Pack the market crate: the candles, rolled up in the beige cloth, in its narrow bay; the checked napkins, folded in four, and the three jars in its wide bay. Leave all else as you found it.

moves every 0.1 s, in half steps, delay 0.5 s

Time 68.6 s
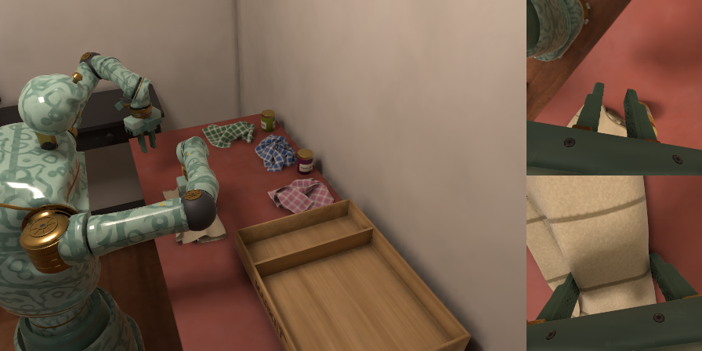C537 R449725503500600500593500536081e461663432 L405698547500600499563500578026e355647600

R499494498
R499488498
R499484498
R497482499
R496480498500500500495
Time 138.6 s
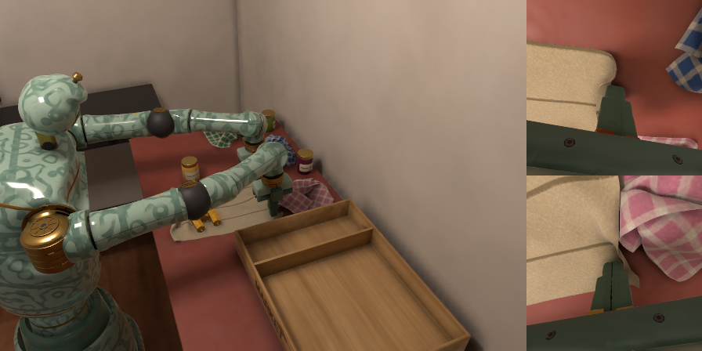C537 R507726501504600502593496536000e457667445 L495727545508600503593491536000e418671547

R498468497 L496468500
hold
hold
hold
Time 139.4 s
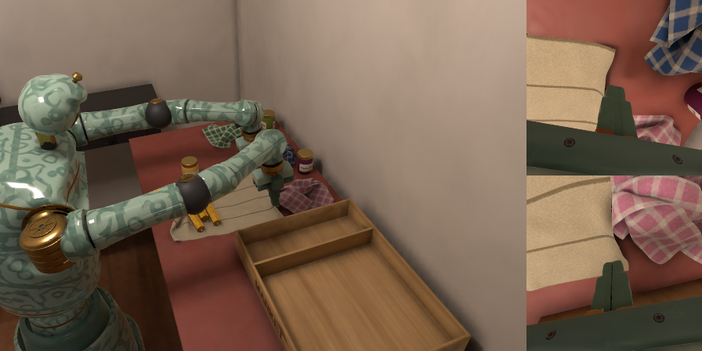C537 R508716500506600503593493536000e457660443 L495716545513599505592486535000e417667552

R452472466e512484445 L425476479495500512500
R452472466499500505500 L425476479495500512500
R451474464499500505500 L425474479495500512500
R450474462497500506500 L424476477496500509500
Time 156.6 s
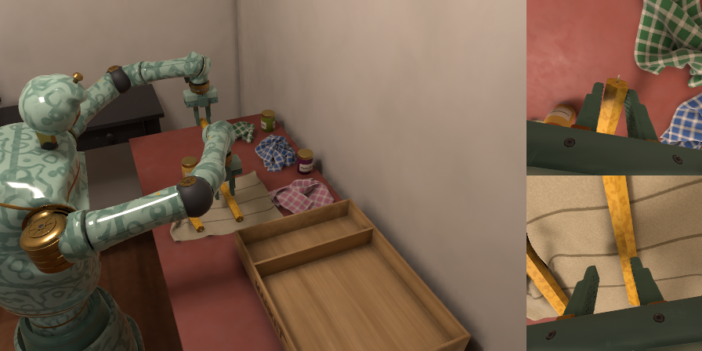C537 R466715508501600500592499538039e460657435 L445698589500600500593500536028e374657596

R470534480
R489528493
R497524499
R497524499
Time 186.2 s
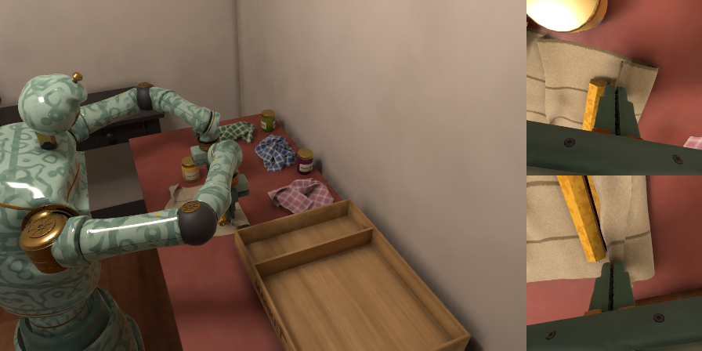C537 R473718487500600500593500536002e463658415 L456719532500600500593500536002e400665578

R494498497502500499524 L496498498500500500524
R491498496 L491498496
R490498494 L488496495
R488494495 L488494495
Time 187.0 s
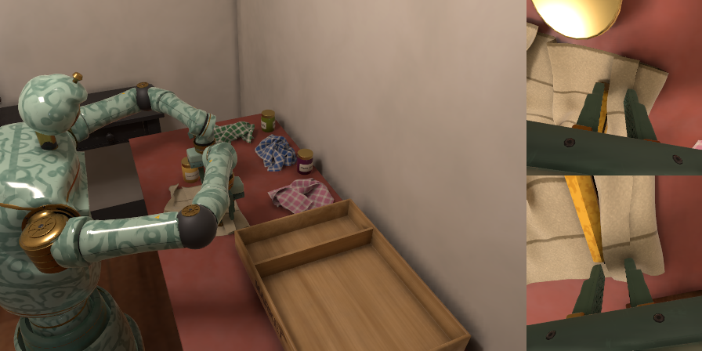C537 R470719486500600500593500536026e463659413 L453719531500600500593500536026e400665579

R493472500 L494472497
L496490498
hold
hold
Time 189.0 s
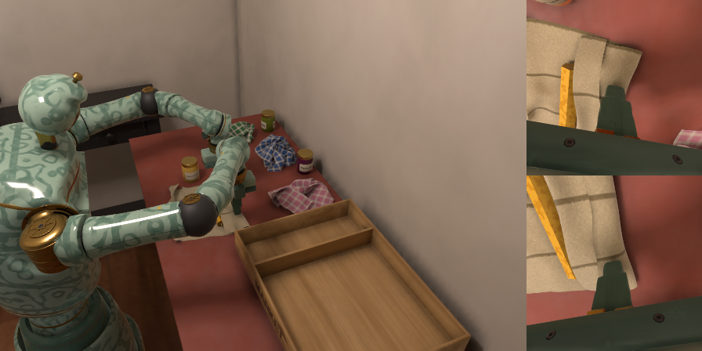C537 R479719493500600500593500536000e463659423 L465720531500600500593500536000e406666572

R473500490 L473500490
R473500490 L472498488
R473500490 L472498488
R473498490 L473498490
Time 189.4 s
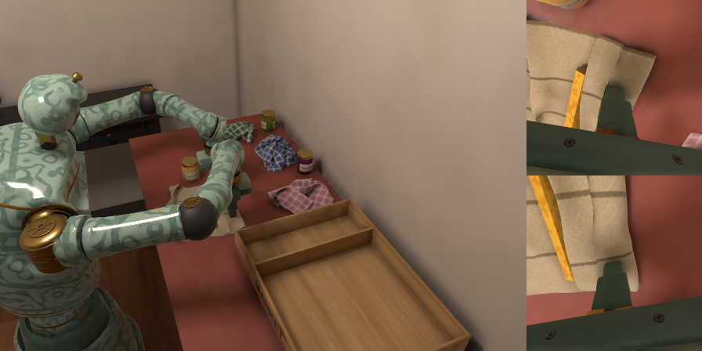C537 R474720491500600500593500536000e463659420 L461721529501600500593499536000e404666574

R473498490 L473498490
R475500489 L472498488
R475500489 L472500488
R476502491 L476502491
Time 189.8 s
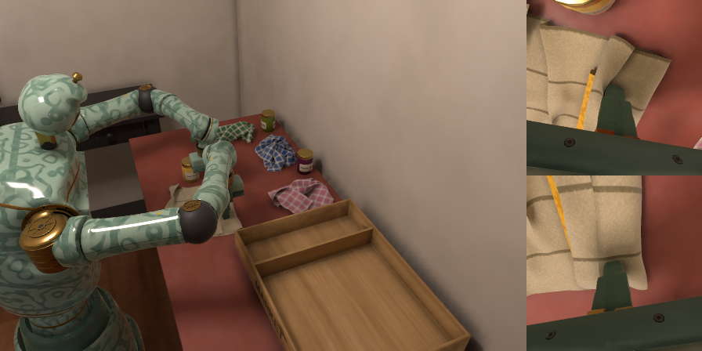C537 R469720490500600500593500536000e463659417 L455721527501600500593499536000e402666576

R477506493 L479504492
R477508493 L479506492
R478508490 L477506493
R478496490 L475498494
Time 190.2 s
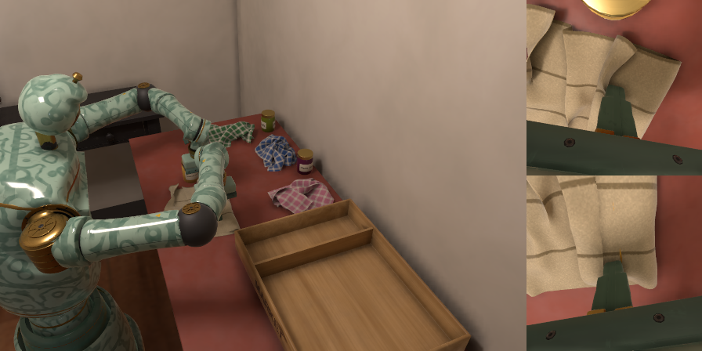C537 R464720487500600500593500536000e463659415 L450721525501600500593499536000e401665578

R478484490 L472488496
R477476488 L470480497
R477476488 L473476497
R486484492 L482484497
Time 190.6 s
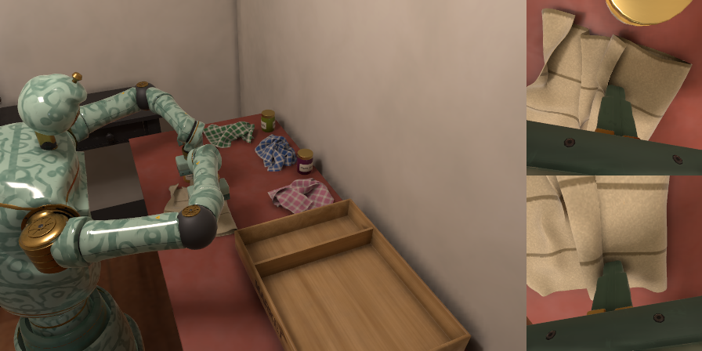C537 R459721486500600500593500536000e464660414 L446721523501600500593499536000e400664579

R495492499
hold
hold
hold
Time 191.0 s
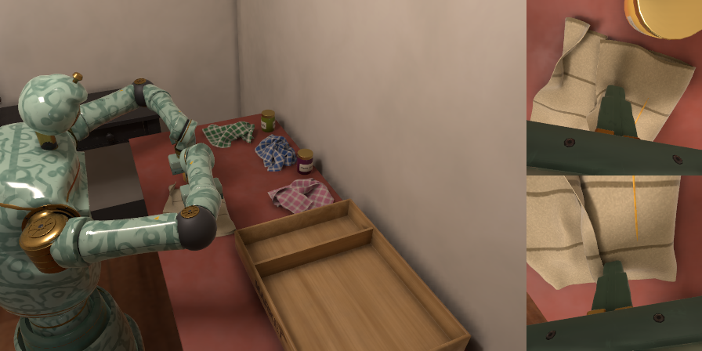C537 R454718484500600500593500536000e463658412 L440718522501600500593499536000e398661581

hold
R509498507 L525498499
R514496513 L546496499
R513502511 L538502498
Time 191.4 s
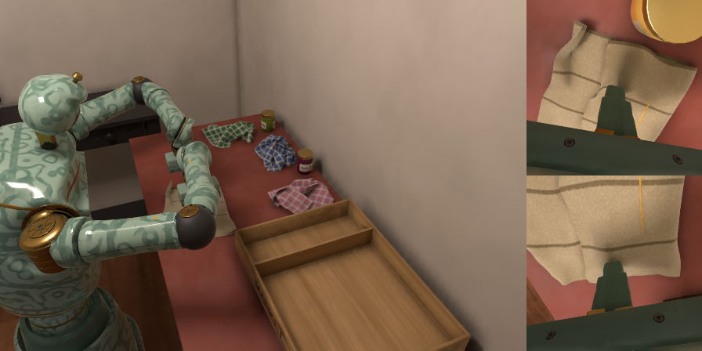C537 R454717483500600500593500536000e463657412 L439717522501600500593499536000e397661581

R505508504 L513508499500500500500
R498512501 L500510500
R497512499 L500510500
R499512498 L500512500
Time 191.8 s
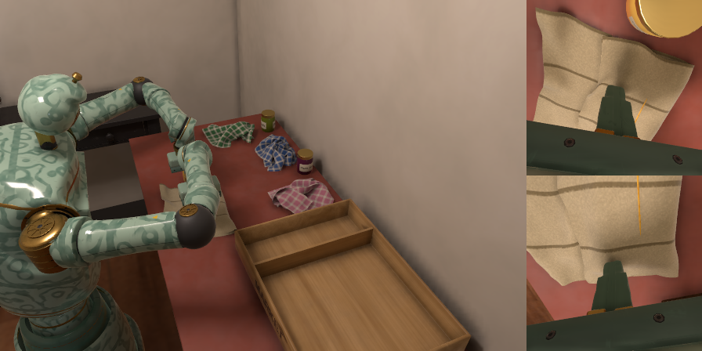C537 R455716485500600500593500536000e463657413 L444717522500600500593500536000e399661579

R500510500 L499512498
R505506501 L503508501
R512502505 L508502502
R515500505 L512498505
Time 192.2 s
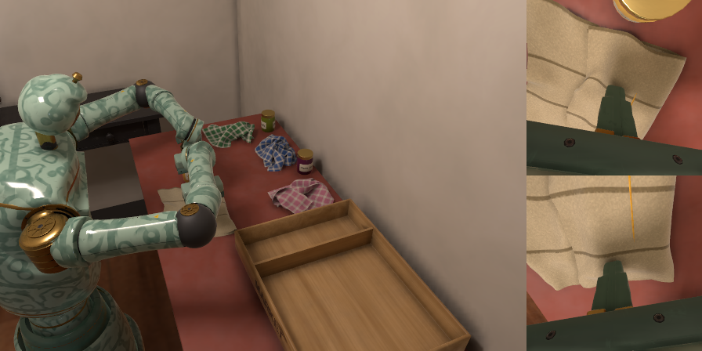C537 R456719485500600500593500536000e463658414 L446719522500600500593500536000e400663578

R516500507 L512498505
R516500507 L512498505
R517498506 L512500505
R516500504 L512500505
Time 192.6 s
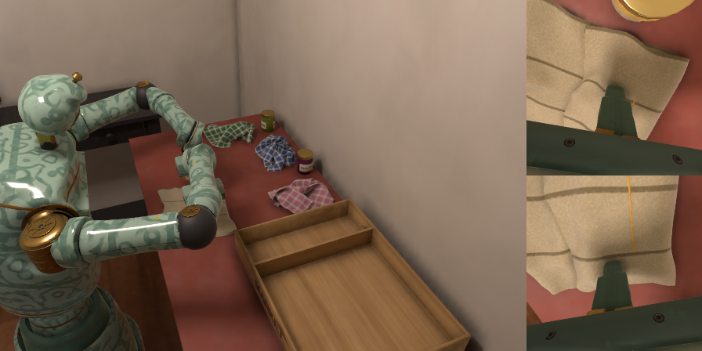C537 R457720486500600500593500536000e463659414 L446721522500600500593500536000e401664578

R517500506 L510500506
R516500507 L510498506
R516500507 L512498505
R516500507 L512498505
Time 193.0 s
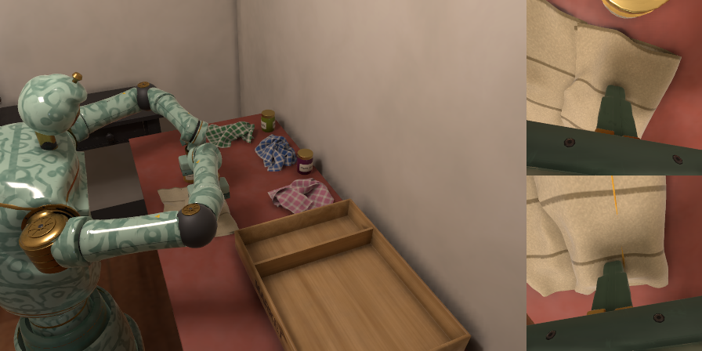C537 R461720487500600500593500536000e463659415 L449721523500600500593500536000e401664577

R516500507 L512500505
R516500507 L512500505
R516500504 L511500503
R516500504 L512498505
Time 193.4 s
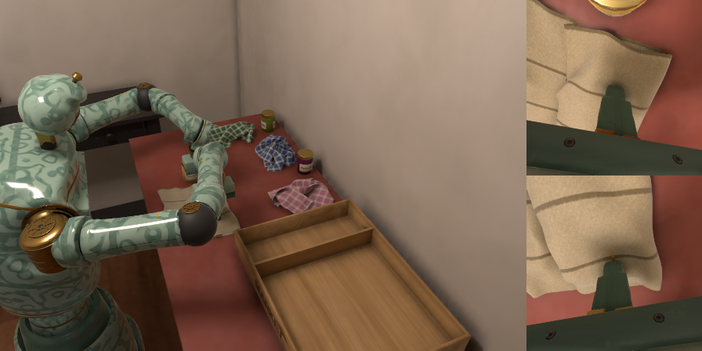C537 R465720488500600500593500536000e463659416 L452721524500600500593500536000e402665576

R516500507 L512498505
R516500507 L512498505
R515500505 L509500504
R511500503 L505498501
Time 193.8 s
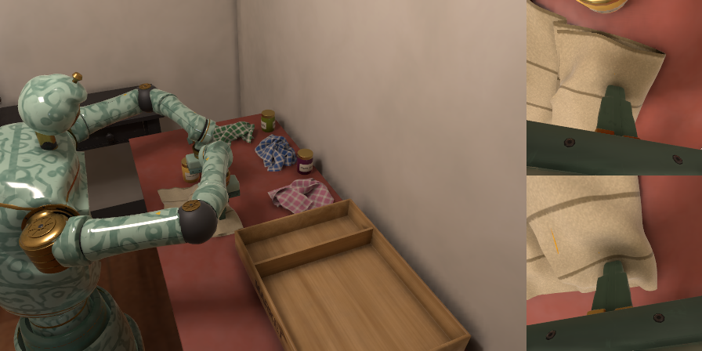C537 R468720490500600500593500536000e463659418 L455721525500600500593500536000e403665576

L503498501
hold
hold
hold
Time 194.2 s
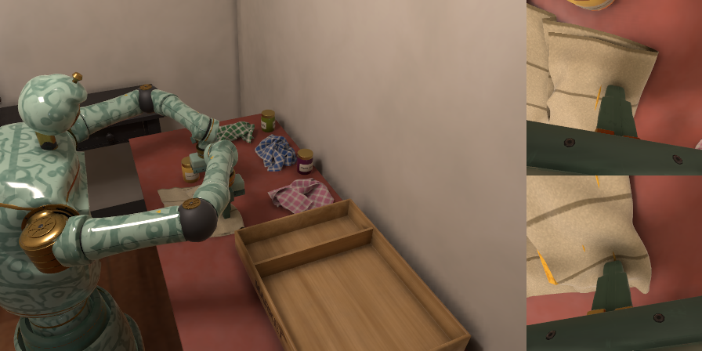C537 R471720491500600500593500536000e463659419 L457721526500600500593500536000e404665575

hold
R499496498 L504500502
R500492500 L509500504
R498490501 L512498505
R498488501 L512498505
R497488499 L512498505
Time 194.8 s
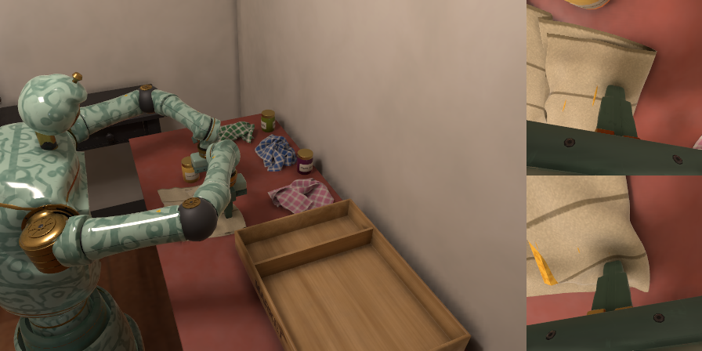C537 R472720491500600500593500536000e463659420 L458721527500600500593500536000e404665575

R499488498 L512496505
R494486497 L506486503
R488484495 L500476500
R485484495 L496470498
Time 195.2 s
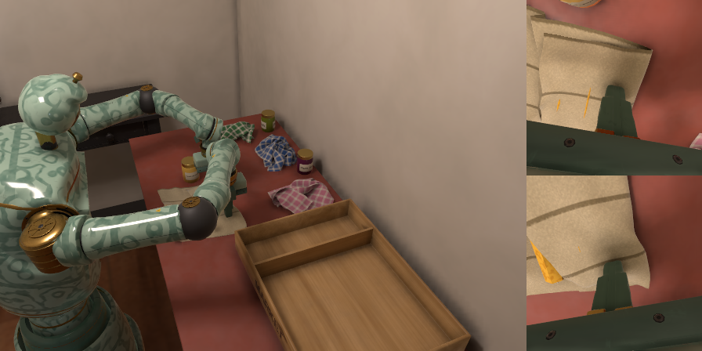C537 R472719491500600500593500536000e463658420 L460721527500600500593500536000e404666574

R480486493 L491472496
R460492487e503506485 L464482486
R434496478e503504473 L432492475
R421498472e503504473 L413498470
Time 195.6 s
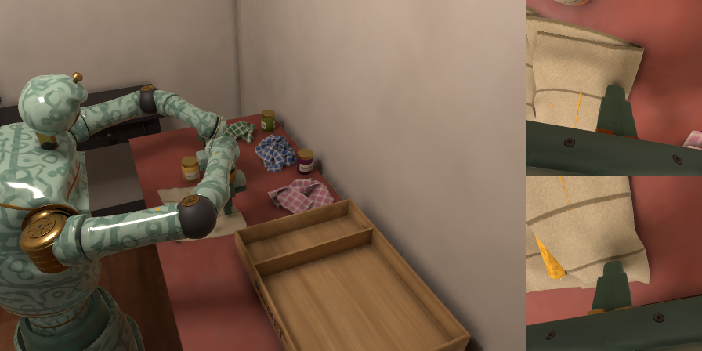C537 R471716491500600500593500536000e463656419 L462719528500600500593500536000e405664573

R418496471 L409498467
R418500471 L411502466
R422502474501500502500 L416502468
R448514482 L444512479
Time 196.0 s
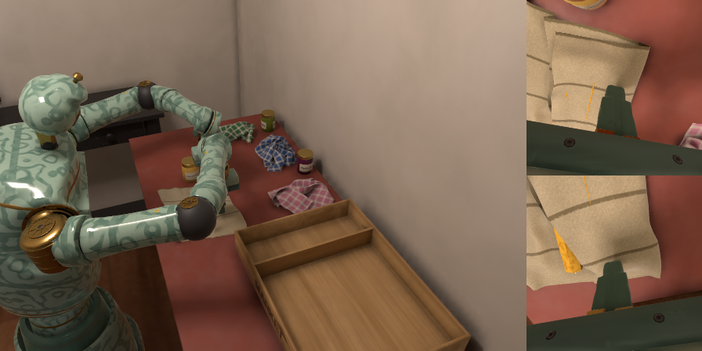C537 R463715488500600500593500536000e463656416 L455715525500600500593500536000e403661576

R477526493 L474526492
R495536499 L494536497
R497536499 L496534498
R496534498 L494532497
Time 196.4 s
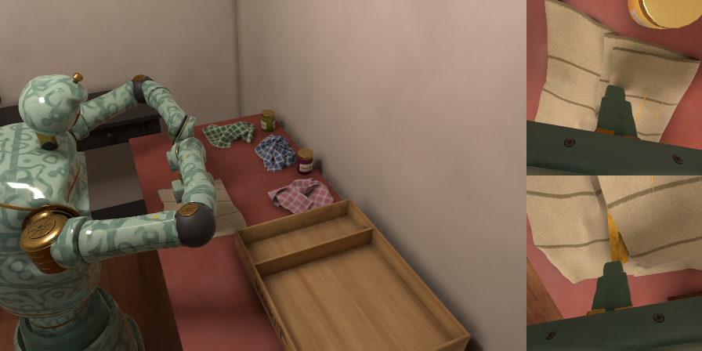C537 R449714483501600500593499536000e463656413 L439715520501600500593499536000e399659579

R496530498 L495530499
R496520498 L497520499
hold
hold
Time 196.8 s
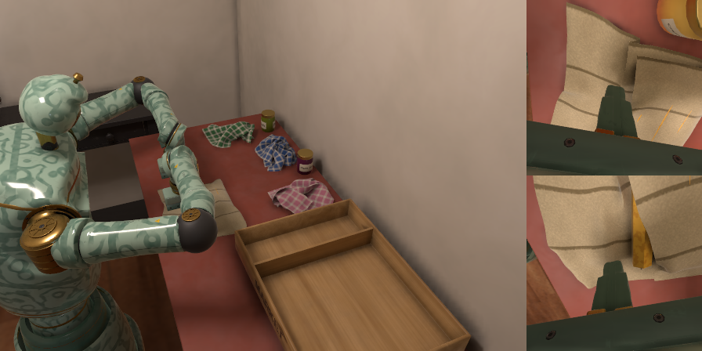C537 R444720482500600500593500536000e464660412 L434720518500600500593500536000e398661581

hold
R506500503 L504498502
R513500506 L509498504
R518498508 L509500504
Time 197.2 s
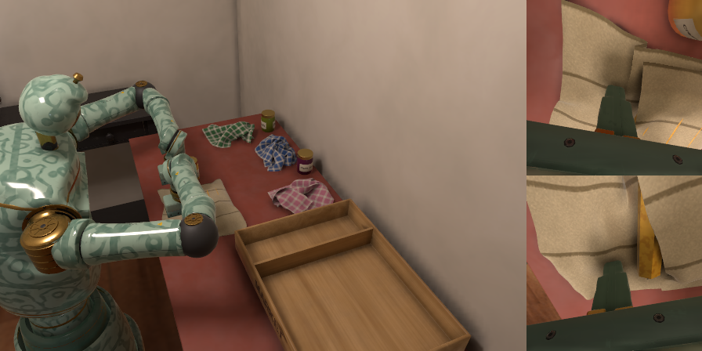C537 R443725481500600500593500536000e464663412 L433726518500600500593500536000e398665581

R517498506 L509500504
R517498506 L511498503
R516500507 L511498503
R518500508 L509498504
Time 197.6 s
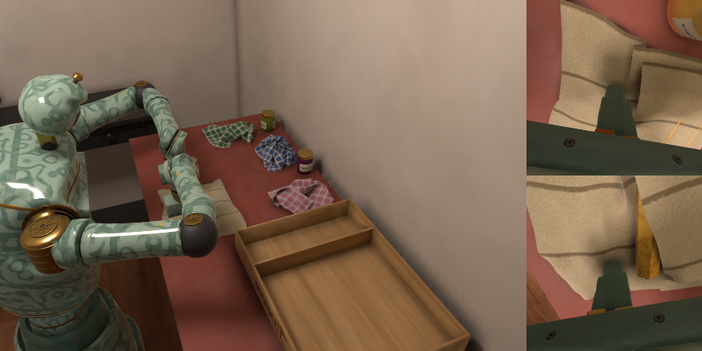C537 R444725482500600500593500536000e464663412 L434725518500600500593500536000e398665581

R516500507 L510500506
R516498507 L513500506
R516498507 L515500505
R517498506 L517498506
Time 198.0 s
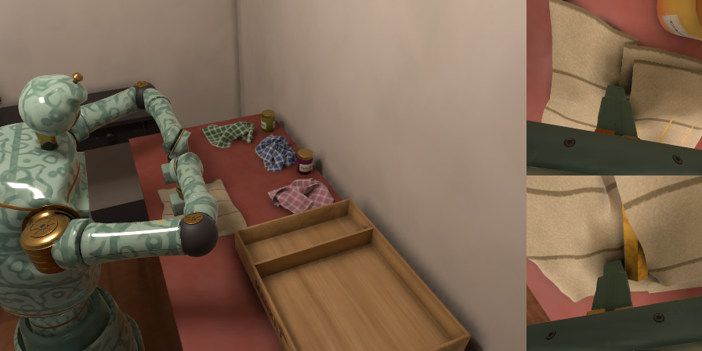C537 R449725483500600500593500536000e464663413 L436725519500600500593500536000e399665580

R517500506 L517498506
R517500506 L517498506
R516500507 L516500507
R517498506 L516500507
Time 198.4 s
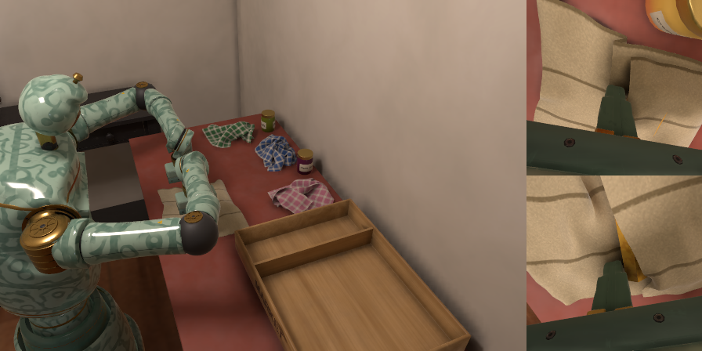C537 R452725485500600500593500536000e464663414 L439726520500600500593500536000e399665580

R517498506 L516500507
R517498506 L517498506
R516500507 L517498506
R516498507 L517498506
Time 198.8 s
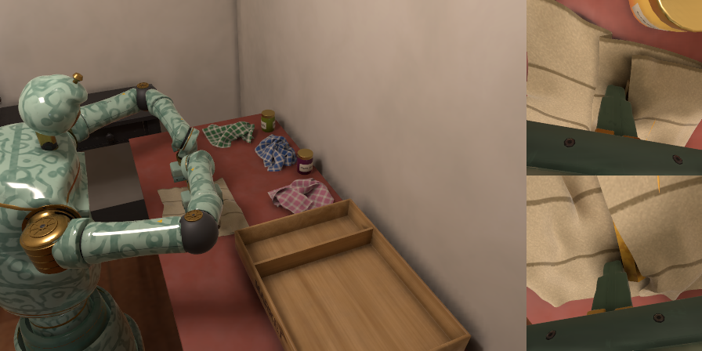C537 R456725486500600500593500536000e464663414 L443725521500600500593500536000e400666579

R515498505 L515500505
R509498504 L509500504
R503500501
hold
